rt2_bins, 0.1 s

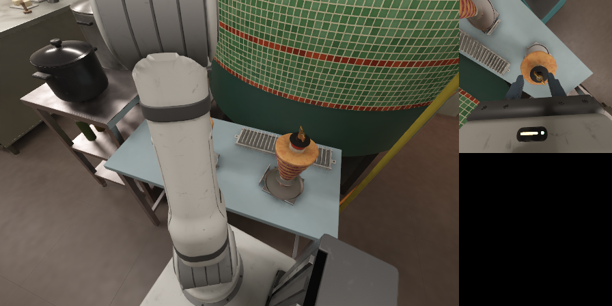R 333 -365 1181, 0 0 -100, 61 79 0, 50. Base. Head -61 50. Camera -40 83 1587, 31 -56 -77, -88 -48 0

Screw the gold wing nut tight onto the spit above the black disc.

0 127 128 128 128 128 128 140 128 128 128 128 128
